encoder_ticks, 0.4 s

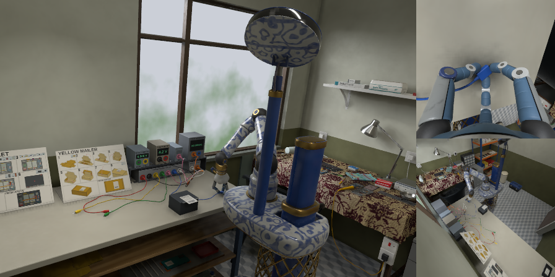R joints 42 53 49 134 78 -53 27, 420 -59 17, 17 -29 -94, -51 -84 16, 20, tips 0 -18 145, 15 9 146, -16 10 146. Torso joints 527. Base. Camera -876 1142 818, 75 -61 -26, -61 -79 9
2527,2657,2605,3570,2941,1450,2354,20,0,-18,145,15,9,146,-16,10,146,527,0,0,2048

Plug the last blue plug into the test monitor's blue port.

2354,2713,2534,3600,2826,1224,2592,17,0,-17,146,13,8,146,-15,8,145,527,0,0,2048
